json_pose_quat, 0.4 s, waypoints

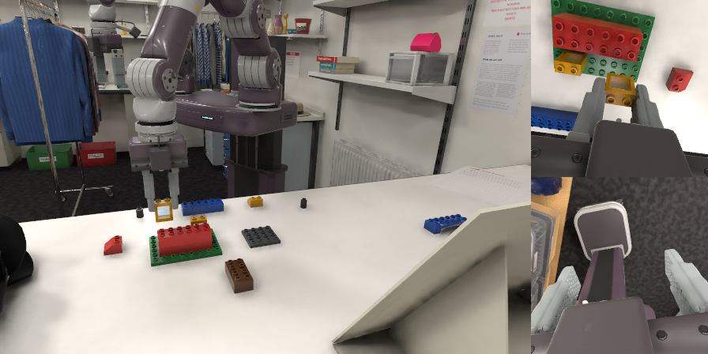R 305 -171 270, 0 0 -100, 0 -100 0, 94. L 484 319 89, 0 0 -100, 86 -51 0, 31. Base. Camera 827 844 364, -73 -59 -34, -64 77 3
{"right": {"position": [0.305, -0.171, 0.270], "rotation": [0.000, 1.000, 0.000, -0.001], "gripper": 0.094}, "left": {"position": [0.484, 0.319, 0.089], "rotation": [0.000, -0.869, -0.495, 0.001], "gripper": 0.031}, "base": [0.000, 0.000, 0.000]}

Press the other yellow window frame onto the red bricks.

{"right": {"position": [0.306, -0.171, 0.269]}, "left": {"position": [0.485, 0.319, 0.052], "gripper": 0.020}}
